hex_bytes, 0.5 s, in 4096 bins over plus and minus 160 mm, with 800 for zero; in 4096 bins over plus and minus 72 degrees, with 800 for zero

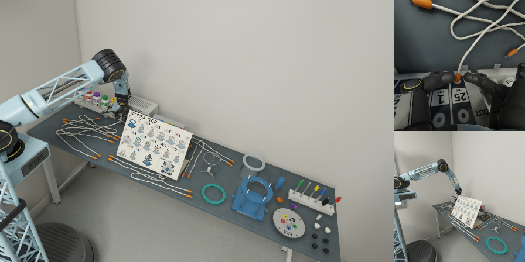R -337 1154 1460, -10 96 25, -93 -18 32, 16, tips 0 -21 157, 30 125 157, 0 19 160, -30 125 157. Base. Camera 2015, 11 62 78, 98 -17 0

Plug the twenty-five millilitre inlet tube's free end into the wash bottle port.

8F7BF67A185387E8C3E32800800800800800800800800800800800800800800800
